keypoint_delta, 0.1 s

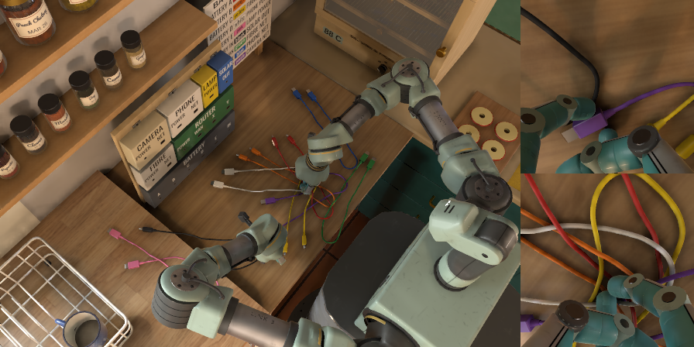R 156 1316 633, -12 99 7, 86 14 -48, 15, tips 0 28 100, 8 5 146, -8 4 146. L 54 1317 435, 6 98 19, 29 -20 94, 31, tips 0 -29 102, 17 -11 146, -19 -10 146. Base. Camera 1333, 2 89 45, 100 -2 0

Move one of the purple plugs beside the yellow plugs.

R499502501497500501505501497t500500501i501500501m500501501 L500498500502499506498502495t500500500i502499501m493497500 B500500500
